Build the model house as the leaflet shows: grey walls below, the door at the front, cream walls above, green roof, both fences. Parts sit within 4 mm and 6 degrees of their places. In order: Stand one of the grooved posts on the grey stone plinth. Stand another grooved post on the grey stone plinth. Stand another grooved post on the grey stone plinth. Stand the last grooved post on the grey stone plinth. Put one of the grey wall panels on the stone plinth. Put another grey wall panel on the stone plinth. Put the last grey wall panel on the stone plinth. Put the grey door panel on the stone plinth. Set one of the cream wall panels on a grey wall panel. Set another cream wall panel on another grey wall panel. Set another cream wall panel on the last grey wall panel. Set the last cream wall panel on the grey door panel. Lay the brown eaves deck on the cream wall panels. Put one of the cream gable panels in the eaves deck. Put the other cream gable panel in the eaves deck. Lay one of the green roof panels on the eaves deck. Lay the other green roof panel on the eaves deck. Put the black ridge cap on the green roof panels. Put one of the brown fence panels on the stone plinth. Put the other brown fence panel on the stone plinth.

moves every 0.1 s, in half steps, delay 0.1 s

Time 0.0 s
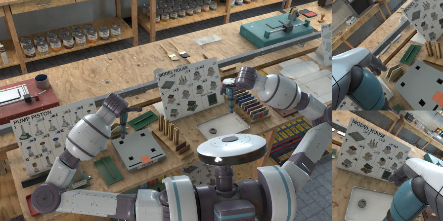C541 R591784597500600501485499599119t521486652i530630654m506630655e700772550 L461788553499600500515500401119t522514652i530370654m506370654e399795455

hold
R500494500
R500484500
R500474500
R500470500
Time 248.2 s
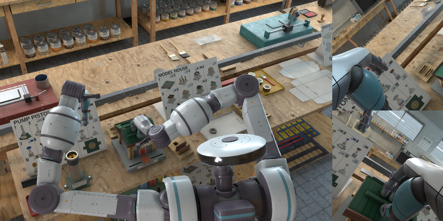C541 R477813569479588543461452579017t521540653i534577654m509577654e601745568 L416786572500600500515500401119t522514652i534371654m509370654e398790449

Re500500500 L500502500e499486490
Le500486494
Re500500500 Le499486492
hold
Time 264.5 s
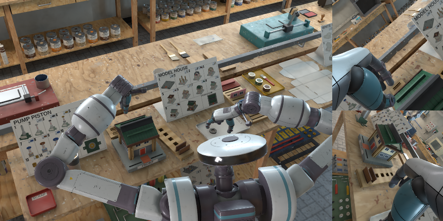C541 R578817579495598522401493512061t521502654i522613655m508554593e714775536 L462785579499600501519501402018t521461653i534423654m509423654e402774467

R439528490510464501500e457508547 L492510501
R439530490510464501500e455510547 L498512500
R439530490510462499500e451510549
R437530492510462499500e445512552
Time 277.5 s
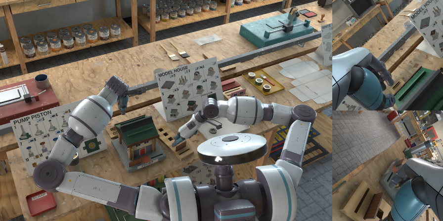C541 R535841581477592531421501439058t521504654i521610655m508554593e677787567 L460786579500600500516500401018t521461653i534423654m509423654e402775465

R500532500t500509500i500489500e500516500
R500526502t500509500i500490500e496510500
R500524500t500508500i500496500
R500518500t500499500
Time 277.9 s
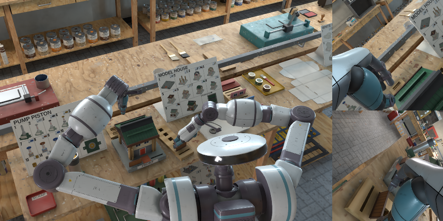C541 R535848581477592531421501439044t521513654i521600655m508554593e677790567 L460786579500600500516500401018t521461653i534423654m509423654e402775465

R500508500t501503499i501493499m500500497
R500504500t501507499i501488499m500499496
Rt501510499
Rt500513499i501487499m500500496
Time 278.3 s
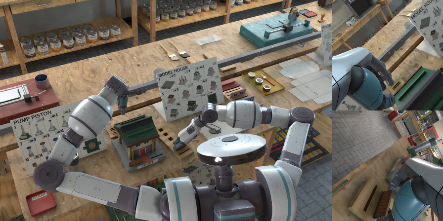C541 R535849581477592531421501439043t522513653i521598654m508554590e677791567 L460786579500600500516500401018t521461653i534423654m509423654e402775465

Ri502487499m500500496
Ri502486499m500500496
Rm500500496
Rm500500496
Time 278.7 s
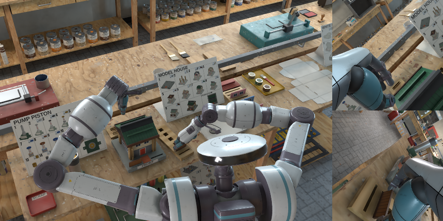C541 R535849581477592531421501439043t521513653i521598655m508554585e677791567 L460786579500600500516500401018t521461653i534423654m509423654e402775465

hold
Rm500500496
R500496500
R500492500
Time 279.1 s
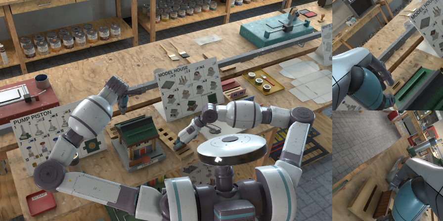C541 R535849581477592531421501439043t521513653i521598655m508554581e677791567 L460786579500600500516500401018t521461653i534423654m509423654e402775465

R500488500m500502499
R502484500
R502480500
R500476496
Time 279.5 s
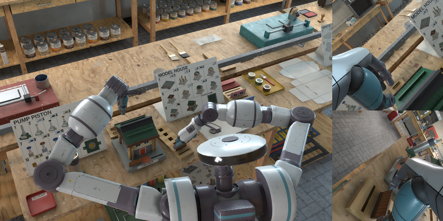C541 R535846581477592531421500439044t521513653i521598655m508556579e677790567 L460786579500600500516500401018t521461653i534423654m509423654e402775465

R497472486
R496468470500502500500e500472498
R492472448500504500500e500466498
R487480429498506500500e496468500
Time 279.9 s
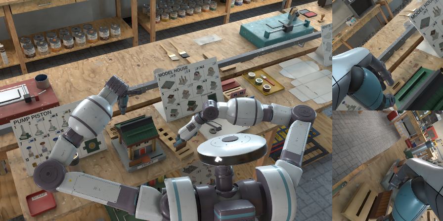C541 R535839577477592531420501440044t521513653i521598655m508556579e677784566 L460786580500600500516500401018t521461653i534423654m509423654e402774465

R482490413498506500500
R470490414498508500500
R445490434498510500500
R423490463496510500500e418468530
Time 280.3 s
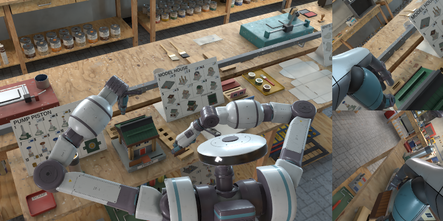C541 R529837559479592532417500444044t521513653i521598655m508556579e670779569 L460786579500600500516500401018t521461653i534423654m509423654e402775465

R410492500498510500500
R410496526498508500500
R420504534498506502500
R434508533500506502500
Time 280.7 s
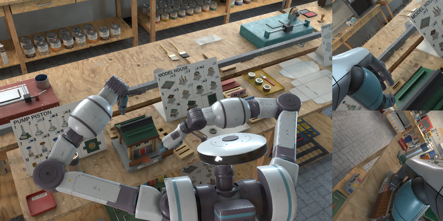C541 R511835560481593531413500450044t521513653i521598655m508556579e652776575 L460787579500600500516500401018t521461653i534423654m509423654e401774465

R454518525500504502500e455508511
R471524516500502502500
R489522509
R496512504
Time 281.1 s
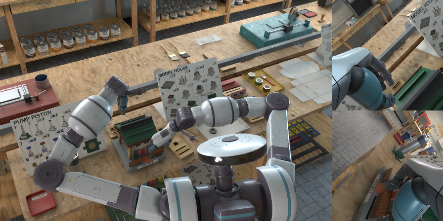C541 R502840565482593531412499452044t521513653i521598655m508556579e645778577 L460786579500600500516500401018t521461653i534423654m509423654e402775465

R502508502
hold
R500500500
hold
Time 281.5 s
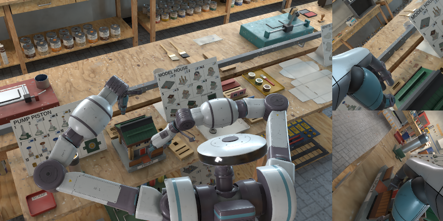C541 R502841565481593532412498452044t521513653i521598655m508556579e645779577 L460786579500600500516500401018t521461653i534423654m509423654e402775465

R500502500
R500504500
R500506498
R500506498
